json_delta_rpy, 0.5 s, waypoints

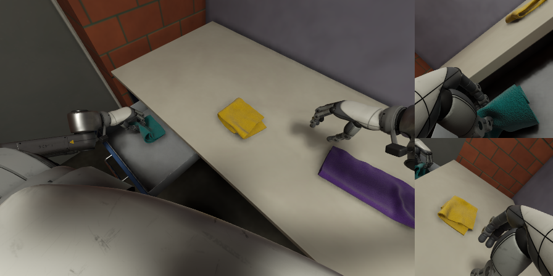R 533 -193 987, 9 13 -99, 57 81 16, 45, tips 14 20 134, 25 81 135, 6 81 135, -12 82 131. L 439 498 777, 26 -12 -96, -88 38 -28, 8, tips 17 -41 132, 25 -64 135, 6 -66 135, -12 -63 132. Base. Head 22 58. Camera 117 27 1431, 49 20 -85, 37 -93 0

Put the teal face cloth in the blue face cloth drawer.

{"right": {"position": {"x": -0.3, "y": -0.5, "z": -0.1}, "rotation": {"roll": -0.6, "pitch": 0.3, "yaw": 0.5}, "thumb": {"thumb_x": -0.4, "thumb_y": -0.1, "thumb_z": 0.0}, "index": {"index_x": 0.0, "index_y": 0.1, "index_z": 0.0}, "middle": {"middle_x": 0.0, "middle_y": -0.1, "middle_z": -0.1}, "ring": {"ring_x": -0.1, "ring_y": -0.2, "ring_z": 0.0}}, "left": {"position": {"x": -7.7, "y": 2.8, "z": -17.3}, "rotation": {"roll": -0.4, "pitch": -1.8, "yaw": 0.0}, "grip": 0.00, "thumb": {"thumb_x": 1.0, "thumb_y": -16.1, "thumb_z": -5.8}, "index": {"index_x": -1.4, "index_y": 10.9, "index_z": -4.0}, "middle": {"middle_x": -0.1, "middle_y": 5.0, "middle_z": -2.0}, "ring": {"ring_x": 0.0, "ring_y": 2.0, "ring_z": -1.0}}}
